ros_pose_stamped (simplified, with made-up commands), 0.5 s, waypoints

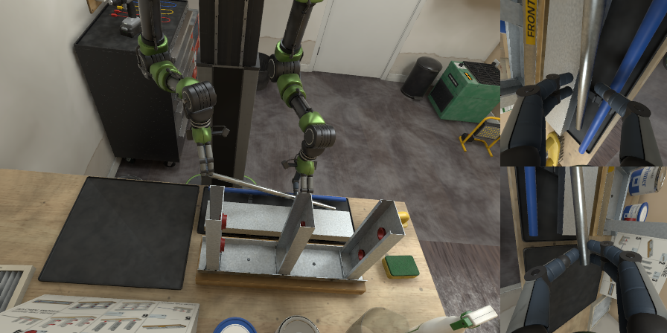R 395 -60 1068, 63 15 -76, 74 16 65, 11, tips 0 -14 144, 12 13 146, -12 14 147. L 415 258 965, 60 -6 -80, -80 -14 -58, 31, tips 0 25 145, 12 -23 147, -12 -24 147. Base. Camera 984 -19 1801, -64 10 -76, 4 99 10
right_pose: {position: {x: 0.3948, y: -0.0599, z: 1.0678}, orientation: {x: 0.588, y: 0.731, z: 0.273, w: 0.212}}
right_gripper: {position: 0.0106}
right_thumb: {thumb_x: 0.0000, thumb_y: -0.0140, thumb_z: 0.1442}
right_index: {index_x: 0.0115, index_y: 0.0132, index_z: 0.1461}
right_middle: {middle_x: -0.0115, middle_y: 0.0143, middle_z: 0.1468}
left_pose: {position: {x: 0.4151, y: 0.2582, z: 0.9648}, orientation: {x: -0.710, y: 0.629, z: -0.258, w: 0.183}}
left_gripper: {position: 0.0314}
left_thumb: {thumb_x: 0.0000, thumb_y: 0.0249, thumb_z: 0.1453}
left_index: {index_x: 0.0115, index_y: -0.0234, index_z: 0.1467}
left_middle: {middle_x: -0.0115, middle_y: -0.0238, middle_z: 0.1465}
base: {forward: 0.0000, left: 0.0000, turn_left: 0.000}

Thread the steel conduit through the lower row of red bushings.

right_pose: {position: {x: 0.3943, y: -0.0599, z: 1.0681}, orientation: {x: 0.588, y: 0.731, z: 0.273, w: 0.212}}
right_gripper: {position: 0.0000}
right_thumb: {thumb_x: 0.0000, thumb_y: 0.0023, thumb_z: 0.1369}
right_index: {index_x: 0.0115, index_y: -0.0005, index_z: 0.1409}
right_middle: {middle_x: -0.0115, middle_y: -0.0015, middle_z: 0.1397}
left_pose: {position: {x: 0.4150, y: 0.2573, z: 0.9644}, orientation: {x: -0.710, y: 0.629, z: -0.258, w: 0.182}}
left_gripper: {position: 0.0174}
left_thumb: {thumb_x: 0.0000, thumb_y: 0.0179, thumb_z: 0.1453}
left_index: {index_x: 0.0115, index_y: -0.0151, index_z: 0.1467}
left_middle: {middle_x: -0.0115, middle_y: -0.0156, middle_z: 0.1465}
